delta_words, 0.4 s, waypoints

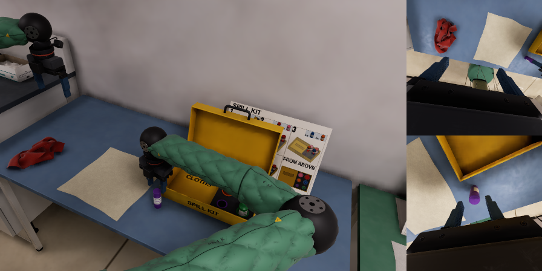R -121 760 677, 0 100 0, 83 0 -56, 50. L -495 498 870, 0 100 0, 91 0 -40, 110. Base. Camera 1634, 4 61 79, 100 -6 0

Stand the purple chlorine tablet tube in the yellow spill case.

R left 1 down 45 near 2 cw 1 L right 1 tipaway 0 B500500500
